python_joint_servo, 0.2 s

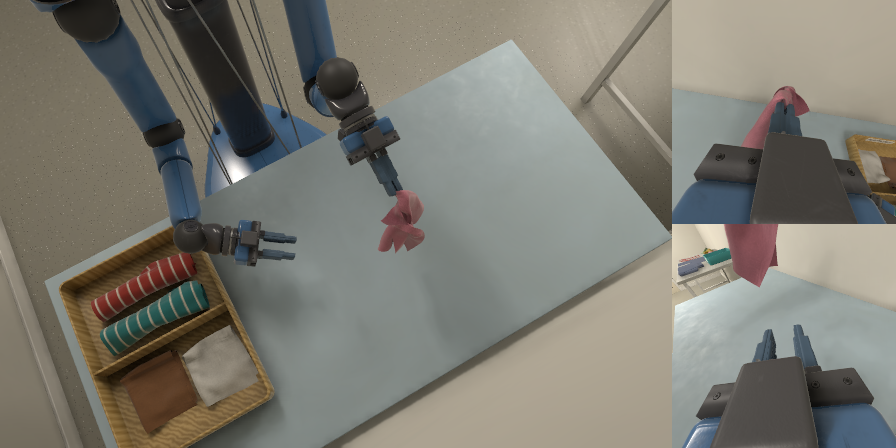R joints 8 6 102 68 -72 -66, 579 -88 180, 52 82 -26, 84 -53 0, 28. L joints -14 30 126 -13 -89 6, 651 127 432, 93 0 -38, 0 -100 0, 2. Torso joints 672. Base. Camera 932 -107 1318, -29 12 -95, 49 87 -4
right.servo_j([0.141, 0.099, 1.773, 1.180, -1.262, -1.157])
right.gripper.move(0.028)
left.servo_j([-0.240, 0.525, 2.205, -0.224, -1.557, 0.096])
left.gripper.move(0.002)
torso.move(0.672)
base.move(0.000, 0.000, 0.000)

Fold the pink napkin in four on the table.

right.servo_j([0.139, 0.096, 1.780, 1.175, -1.258, -1.166])
left.servo_j([-0.239, 0.525, 2.205, -0.219, -1.557, 0.094])
left.gripper.move(0.000)
